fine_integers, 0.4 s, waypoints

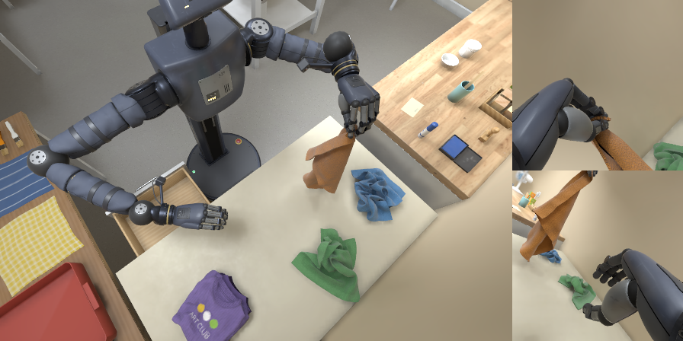R 473 -262 1051, 41 50 -76, 50 58 65, 44, tips 15 17 124, 21 76 125, 4 76 125, -13 77 121, -28 79 109. L 577 119 1311, 61 -27 -74, -67 32 -67, 0, tips 17 -39 125, 22 -51 126, 5 -49 125, -13 -47 121, -27 -49 109. Base. Camera 674 -283 1839, -29 25 -92, 63 78 2
47283,-26226,105101,9494,25846,9495,4354,1522,1731,12440,2078,7592,12541,415,7576,12486,-1266,7668,12140,-2764,7906,10921,57704,11947,131118,-14062,22078,-8377,0,1710,-3858,12485,2207,-5066,12579,457,-4890,12480,-1280,-4692,12112,-2707,-4908,10912,0,0,0

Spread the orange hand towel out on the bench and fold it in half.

47273,-26224,105105,9494,25844,9494,4357,1529,1740,12441,2081,7597,12539,420,7540,12498,-1263,7680,12140,-2762,7855,10907,57687,11955,131126,-14065,22079,-8375,0,2040,-7653,10439,1823,-2817,11486,452,-4000,11957,-1280,-4688,12113,-2701,-4905,10913,1,1,2
